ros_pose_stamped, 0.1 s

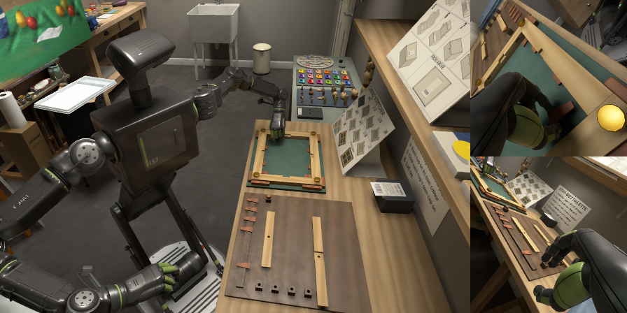R 382 -221 152, 8 50 -86, 14 85 51, 36, tips 15 22 124, 24 72 125, 6 72 125, -10 40 66, -22 39 59. L 49 654 32, 10 6 -99, -46 89 1, 9, tips 16 -31 124, 15 -65 125, 7 -44 68, -10 -41 60, -21 -40 55. Base. Camera 840 -385 926, -57 54 -61, 70 71 -3
right_pose: {position: {x: 0.3821, y: -0.2205, z: 0.1524}, orientation: {x: 0.076, y: 0.962, z: 0.262, w: 0.019}}
right_gripper: {position: 0.0357}
right_thumb: {thumb_x: 0.0151, thumb_y: 0.0216, thumb_z: 0.1240}
right_index: {index_x: 0.0237, index_y: 0.0725, index_z: 0.1251}
right_middle: {middle_x: 0.0060, middle_y: 0.0722, middle_z: 0.1252}
right_ring: {ring_x: -0.0100, ring_y: 0.0402, ring_z: 0.0657}
right_little: {little_x: -0.0217, little_y: 0.0389, little_z: 0.0593}
left_pose: {position: {x: 0.0485, y: 0.6543, z: 0.0323}, orientation: {x: -0.235, y: 0.970, z: 0.018, w: 0.055}}
left_gripper: {position: 0.0089}
left_thumb: {thumb_x: 0.0156, thumb_y: -0.0305, thumb_z: 0.1241}
left_index: {index_x: 0.0155, index_y: -0.0646, index_z: 0.1249}
left_middle: {middle_x: 0.0065, middle_y: -0.0442, middle_z: 0.0682}
left_ring: {ring_x: -0.0096, ring_y: -0.0414, ring_z: 0.0604}
left_little: {little_x: -0.0209, little_y: -0.0403, little_z: 0.0549}
base: {forward: 0.0000, left: 0.0000, turn_left: 0.000}

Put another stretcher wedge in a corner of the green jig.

right_pose: {position: {x: 0.3820, y: -0.2204, z: 0.1525}, orientation: {x: 0.076, y: 0.962, z: 0.262, w: 0.019}}
right_gripper: {position: 0.0356}
right_thumb: {thumb_x: 0.0150, thumb_y: 0.0217, thumb_z: 0.1240}
right_index: {index_x: 0.0237, index_y: 0.0727, index_z: 0.1251}
right_middle: {middle_x: 0.0060, middle_y: 0.0729, middle_z: 0.1252}
right_ring: {ring_x: -0.0100, ring_y: 0.0403, ring_z: 0.0658}
right_little: {little_x: -0.0214, little_y: 0.0389, little_z: 0.0594}
left_pose: {position: {x: 0.0456, y: 0.6538, z: 0.0292}, orientation: {x: -0.228, y: 0.972, z: 0.019, w: 0.057}}
left_gripper: {position: 0.0000}
left_thumb: {thumb_x: 0.0159, thumb_y: -0.0341, thumb_z: 0.1235}
left_index: {index_x: 0.0159, index_y: -0.0613, index_z: 0.1243}
left_middle: {middle_x: 0.0064, middle_y: -0.0437, middle_z: 0.0686}
left_ring: {ring_x: -0.0097, ring_y: -0.0410, ring_z: 0.0605}
left_little: {little_x: -0.0206, little_y: -0.0403, little_z: 0.0549}
base: {forward: 0.0001, left: -0.0001, turn_left: 0.000}
